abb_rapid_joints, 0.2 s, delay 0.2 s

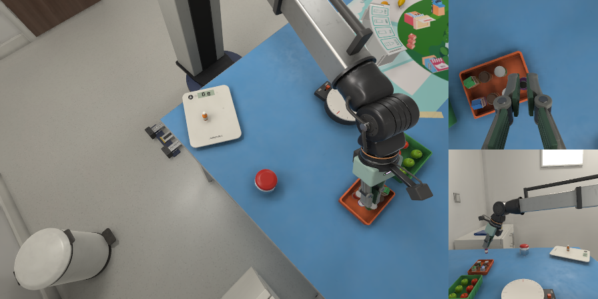R joints 19 85 208 209 1 -54 -1, 986 -314 112, 48 -15 -86, -31 -95 0, 8. Torso joints 649. Base. Camera 859 -617 677, -33 22 -92, 67 74 -6
MoveAbsJ [18.7,84.7,208.1,208.9,0.6,-54.5,-1.1], vmax, fine, tool0;
g_MoveTo 7.9;
Set_torso [649.1];
Set_base [0.0,0.0,0.0];

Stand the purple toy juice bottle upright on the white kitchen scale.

MoveAbsJ [18.9,84.8,204.7,205.4,0.7,-54.7,-1.4], vmax, fine, tool0;
g_MoveTo 0.2;
